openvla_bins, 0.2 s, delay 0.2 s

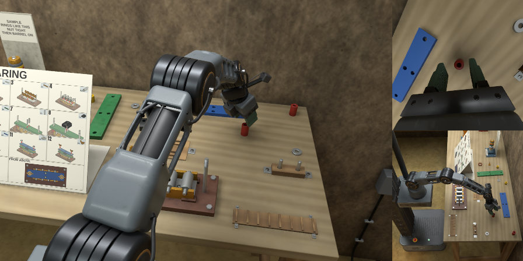R 151 -45 1065, 35 55 76, 61 49 -63, 46. Base. Camera 1522, 3 -80 -60

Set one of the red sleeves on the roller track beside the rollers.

127 141 137 128 128 128 126 128 128 128
